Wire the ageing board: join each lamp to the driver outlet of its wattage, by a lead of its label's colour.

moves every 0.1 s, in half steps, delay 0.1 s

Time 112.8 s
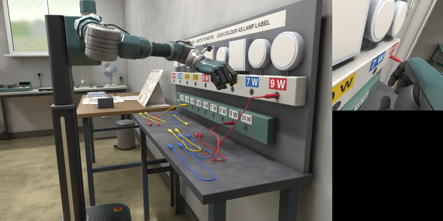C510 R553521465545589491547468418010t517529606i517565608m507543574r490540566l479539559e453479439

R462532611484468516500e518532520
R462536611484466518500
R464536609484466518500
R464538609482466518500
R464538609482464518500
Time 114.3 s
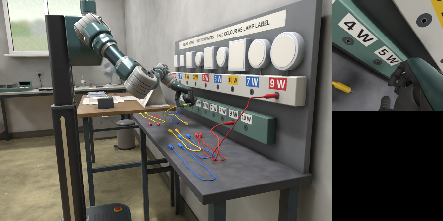C510 R523551551511595472599491508010t517529606i517565608m507543574r490540566l479539559e476512479

R479556552490478512500
R490550520494488508500
R496532502498494502500
R498510500500498500500
hold
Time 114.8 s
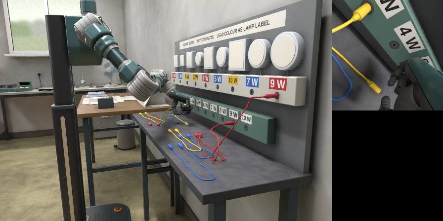C510 R520563560508594466597500523010t517529606i517565608m507543574r490540566l479539559e477516488

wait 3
R500500500
R500500502
R500500502
hold
hold
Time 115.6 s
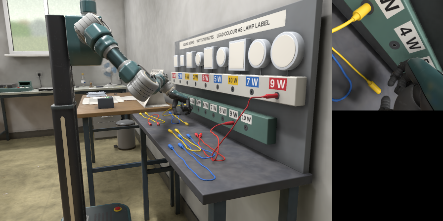C510 R520563560508594466597500523010t517529606i517565608m507543574r490540566l479539559e477516488

R504516504
R512534506500502500500
R514544508500504500500
R516544508
R510538506
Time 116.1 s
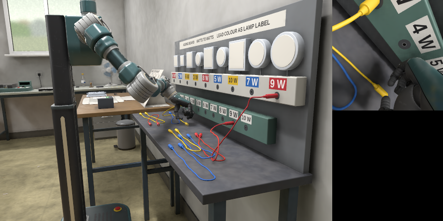C510 R523570561507594466598500521010t517529606i517565608m507543574r490540566l479539559e476518490

R504530502
R500522500e500500502
R500518498500502500500
R500510500
hold
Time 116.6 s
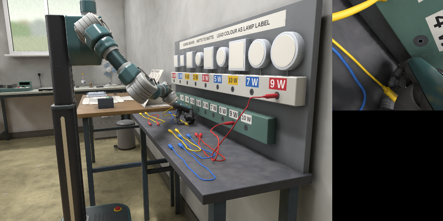C510 R525576561507594466598500520010t517529606i518564607m507543574r490540566l479539559e475519492

R498506500500500500500t500504500i500496501
hold
hold
Rt500503500i500496501
hold
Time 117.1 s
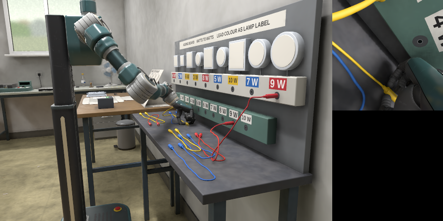C510 R525576561507594467598499520005t517533606i518562607m507543574r490540566l479539559e475519492

Ri500496501
Rt500498501i500496501
Rt501499500i500499500
Rt501502499i501498499m500500498r500500499l500500499
Rt501506497i501495498m500500497r500500497l501500497
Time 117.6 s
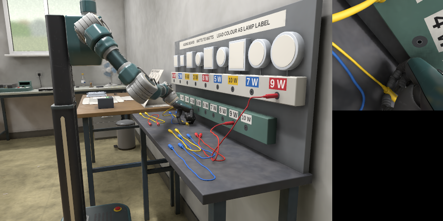C510 R525576561507594467598499520003t517533606i518559607m507543574r490540566l479539559e475519492

Rt501506497i501494498m500500497
Rt501506498i501494498m500500497r500500497l501501497
Ri501494498m500500497r500500497l501500497
Rm500500497l500500498
Ri501493498m500500497r500500497l500500498
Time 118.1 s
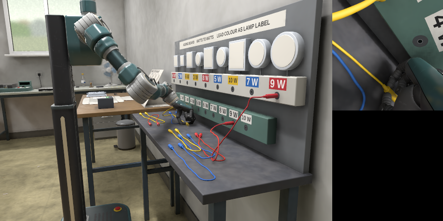C510 R525576561507594467598499520000t518536605i518559606m507543569r490540561l479539555e475519492

Rm500500497l500500498
Rm500500497r500501497l500501498
hold
Rt500506497m500501498l500501499
Rm500501498r500501499l500501499
hold
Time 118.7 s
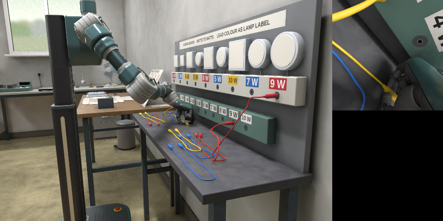C510 R525576561507594467598499520001t518536605i518559607m507544565r490541558l479540552e475519492

R486498496t501510495i502489495r499501499
R472484492t502513493i503486493r499501499l500501500
R462468491498496500500t502514493i503486492
R460458489496490500500t501510495i502489494m500501499r500501499l500501499
R466458492494482500500t500506498i501493497r500501499
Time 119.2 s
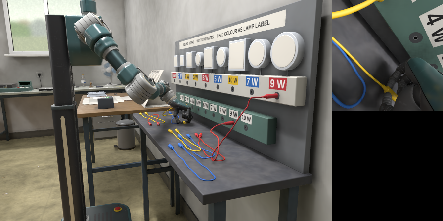C510 R520573560507594466598500521000t518536605i518558607m507544563r490542556l478542551e474519489

R482462498492472498500t501507497i502492496
R496464504490466498500t500506497i501493496
R500466504488466500500t501506497e522468480
R500466504490466500500i501493496e522466478
R500466502490466500500
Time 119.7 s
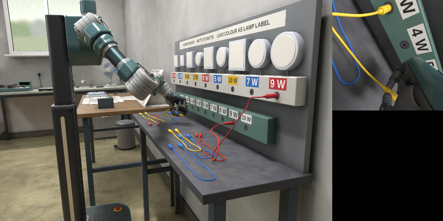C510 R517563559517591462590502545001t517536606i518558608m507545562r490543556l478542550e477513483

R498466502490464500500
R498466504490464498500
R500466502490466498500
R500466504490466500500
R500466502490464500500
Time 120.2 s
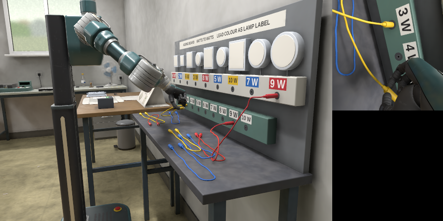C510 R518554559530587462571507571001t518536606i518558608m507545562r490543556l478542550e481506477

R498466502490464498500
R498466502490466498500
R498466502490466500500
R500466502490464500500e512458480
R500466502490464500500e512456480
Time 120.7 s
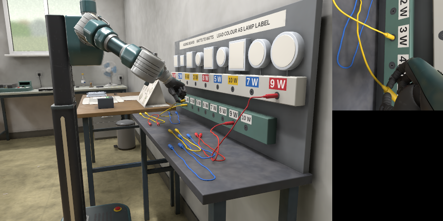C510 R518546559541584465547513587001t518536606i518558608m507545562r490543556l478542550e484497472

R500466502490466500500
R500466502490466500500
R498466502492464498500
R500466500490464498500
R500466500490466500500
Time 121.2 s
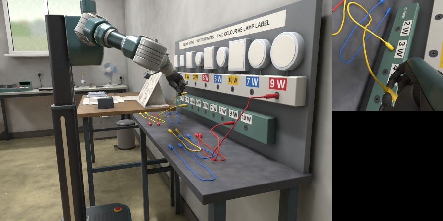C510 R520536560553581474513522597001t518536606i518558608m507545562r490543556l478542550e486487468

R500466502490466500500
R504468504490466498500
R512472504490466498500
R520480506492470500500
R524488508494478500500
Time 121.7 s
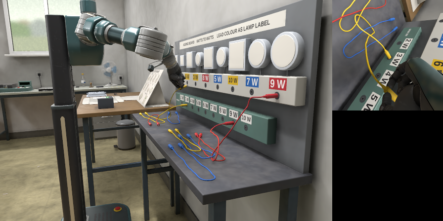C510 R522528560561578485483531593001t518536606i518558608m507545562r490543556l478542550e488478466

R520494510496486500500
R508498506
hold
hold
hold
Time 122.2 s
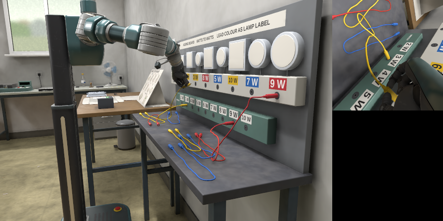C510 R526526562562578490472534590001t518536606i518558608m507545562r490543556l478542550e489476467

hold
Rt500506498
R498500502
hold
hold
R508506500498496502500
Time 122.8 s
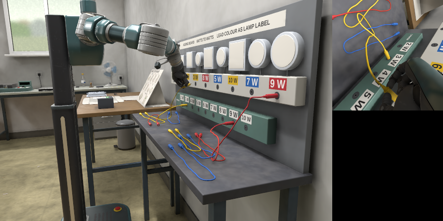C510 R526526562562578490472534590001t517536606i518558608m507545562r490543556l478542550e489476467

R518510500498494504500
R520506502500496504500
R516498506
R510494506
R506496506
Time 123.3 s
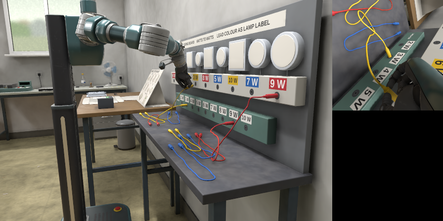C510 R530528562560580491469534589001t517535606i518558608m507545562r490543556l478542550e490476468

R506496504
R504496504
R504494504
R504492506
R500490506t501507497i502491495
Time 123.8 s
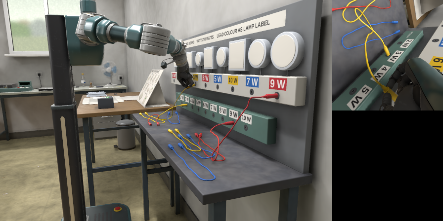C510 R532527563560580491469534589001t517536606i518558608m507545562r490543556l478542550e491476469

R498488506t501509496i502489494
R498486506t501511495i503488493
R500486506t501512494i503487491
R500490506t500514492i501486490
Rt500515492
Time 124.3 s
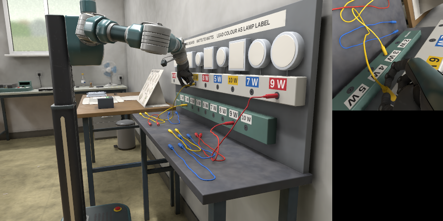C510 R532525563560579491469534589001t519535606i523557607m507545562r490543556l478542550e492475470

Ri502485490
hold
hold
hold
hold
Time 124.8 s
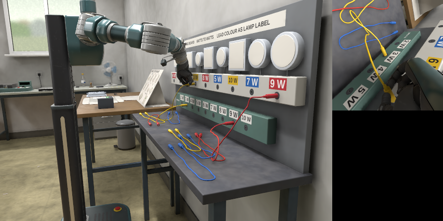C510 R531525564560580491468534589001t519535606i518558607m507545562r490543556l478542550e492475470

hold
R502494502
R504492502t502521487i505480485m500500501e502490500
R508492504t502523486i505479484
R510494504i505478483
R514494504
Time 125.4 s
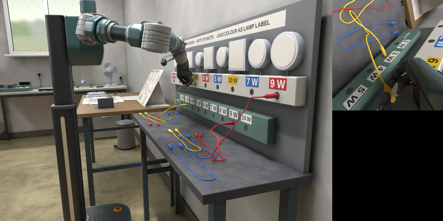C510 R532524564559580491468534589001t519536606i518558607m507545563r490543556l478542550e492474470

R518494504
R518494504
R516494504
R516494504502498492500
R516494504504498488500
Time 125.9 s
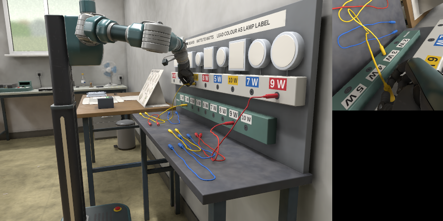C510 R533524565560580491468534588000t521537606i519558608m507545563r490543556l478542550e493474471

R516494504504498488500
R514492504504498488500
hold
Rt498521486m500500499
Rt500522485i504478484
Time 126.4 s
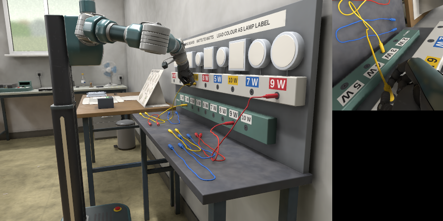C510 R534524565566575495468534588000t521537606i519558608m507545563r490543556l478542550e491475469

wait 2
R506494502
R500494500t500517489i503483489
R500494500t500506497i501493497
Rt500499500i501500500
Rt500498500i500501500
